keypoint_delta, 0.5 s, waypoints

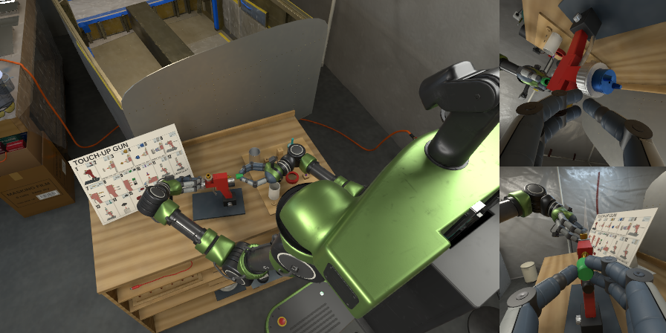R -35 989 719, -99 0 -13, -13 0 99, 9, tips 0 -13 144, 12 11 145, -12 15 146. L -211 976 689, 69 46 56, -71 34 61, 0, tips 0 9 144, 12 -9 146, -12 -8 146. Base. Camera 2066, -1 79 61, 100 1 0

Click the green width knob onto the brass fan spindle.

R495500500498500509501500491t500515493i500489495m500481492 L503500501497502503504499497t500502501i500499500m500499500 B500500500
